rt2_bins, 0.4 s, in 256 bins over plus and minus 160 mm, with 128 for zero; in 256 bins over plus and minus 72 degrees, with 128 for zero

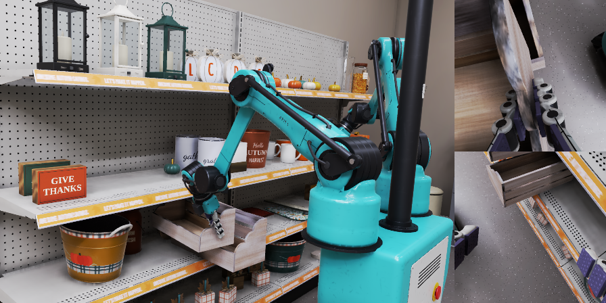R 484 -509 854, 41 46 -79, 74 -67 0, 116. L 601 -48 616, -4 -47 -88, -99 15 -3, 9. Camera -352 1003 1103, 66 -74 -14, -74 -67 4

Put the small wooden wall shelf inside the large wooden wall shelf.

0 128 128 128 128 128 128 0 128 80 121 128 129 133 255
